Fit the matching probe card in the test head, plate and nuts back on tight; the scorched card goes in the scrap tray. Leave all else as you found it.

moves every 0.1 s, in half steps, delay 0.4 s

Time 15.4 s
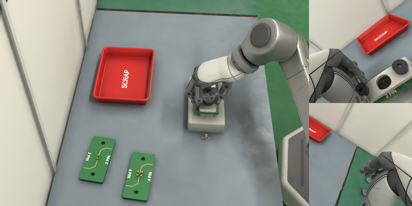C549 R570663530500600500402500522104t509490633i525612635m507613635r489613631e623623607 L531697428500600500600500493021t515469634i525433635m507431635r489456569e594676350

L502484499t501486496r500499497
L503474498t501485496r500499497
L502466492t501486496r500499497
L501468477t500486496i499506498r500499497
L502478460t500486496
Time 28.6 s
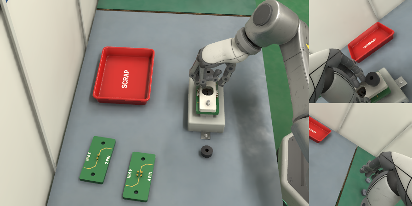C549 R570663530500600500402500522104t509490633i525612635m507613635r489613631e623624607 L532697443500600500600500493028t515472634i525428635m507428634r489456571e582672361

L556498507t502491499
L558498467t500498500
L537496441t500501500
L515498427e553484429
L505502426m499513497e556478433
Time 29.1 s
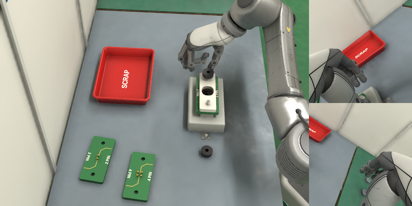C549 R569663531500600500402500522104t509490633i525612635m507613635r489613631e623624607 L532697458500600499600500493029t515472634i526427636m507426635r489456571e574674372

L483502451m500513497e531488464
L460502488i497514498m500503499e495508506
L456500531m500499500e466516538
L471500556i500501500m500498501
L501496543i500499500
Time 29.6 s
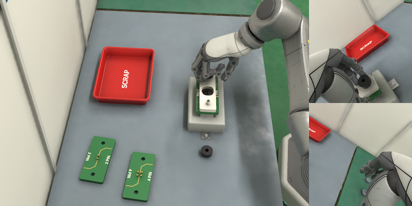C549 R570663531500600500402500522104t509490633i525612635m507613635r489613631e623623607 L537696443499600500600501493033t515472634i527418637m507426635r489456571e585671358

L524496517
L520498501t502491499i500499500
hold
Lt500499500
hold
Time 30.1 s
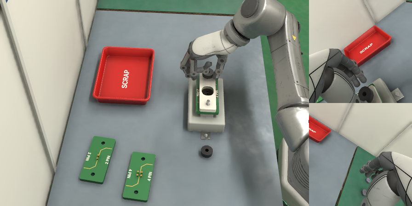C549 R570663531500600500402500521104t509490633i525612635m507613635r489613631e623624607 L531697450500600500600500493035t514478635i525427635m507426636r489456571e578673366

Li500501500m500502500
Li500504500m500506500
Lt500500499i500505500
Lt500500499i500505500m500506500
L503498501t500500501i500505500
Lt500495500i500501500m500502499r500500499
